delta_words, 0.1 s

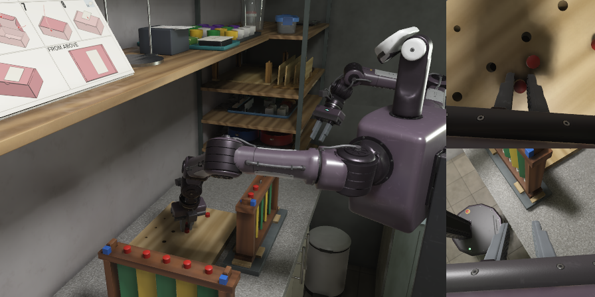R 358 533 1458, -47 79 -40, -65 0 76, 30. L -131 787 1232, -14 94 31, 91 0 41, 17. Base. Camera 828, 0 37 93, 100 0 0

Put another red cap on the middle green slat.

R right 0 L up 4 tipaway 0 close 17 B500500500
